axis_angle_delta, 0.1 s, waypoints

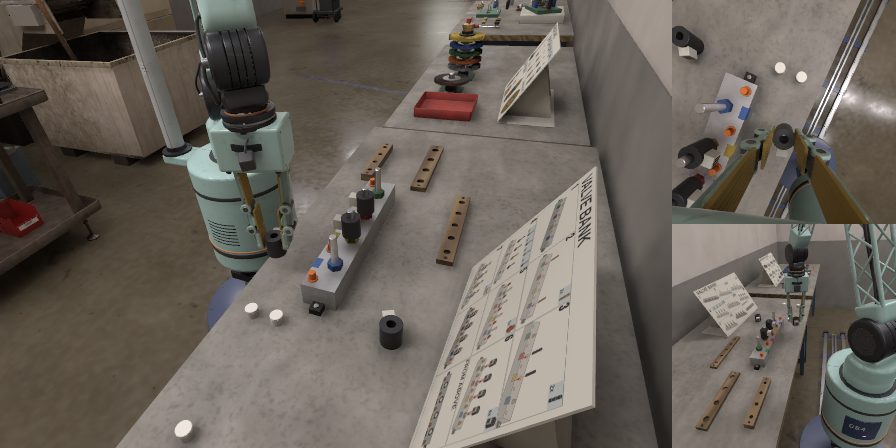R -339 -333 96, -1 -1 -100, -28 96 -1, 38. Base. Camera -866 -736 582, 72 36 -59, 40 -91 -7

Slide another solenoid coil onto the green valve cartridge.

position: 7.2 -3.4 7.6; rotation: 0.01 -0.01 1.00 25.0; gripper: 0.0
base: 0.1 0.0 0.0
